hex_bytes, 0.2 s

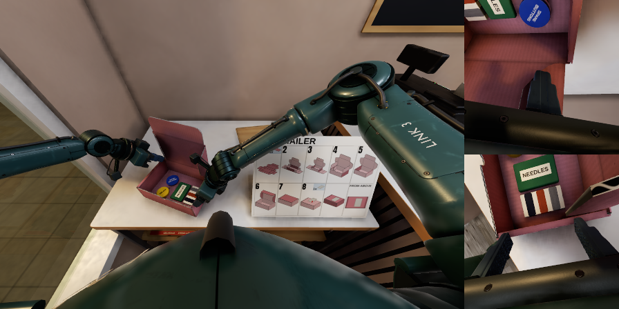R -104 493 282, -42 89 16, 35 0 94, 88. L -280 446 400, 39 80 45, -77 1 64, 0. Base. Head -4 47. Camera 577, 0 73 69, 100 0 0

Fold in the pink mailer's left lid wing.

80080080080080080033974C7AE8927697E472CFFA800800800800800
